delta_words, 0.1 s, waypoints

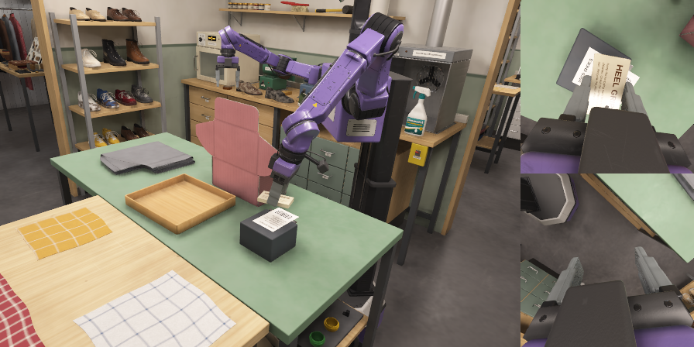R -137 314 1705, 1 98 -17, -99 -1 -12, 79. L 65 460 884, -22 97 10, 39 0 92, 47. Base. Camera 607, 2 41 91, 100 -5 0

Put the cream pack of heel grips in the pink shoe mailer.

R left 1 near 5 L left 6 away 2 tipaway 0 close 10 B499500507
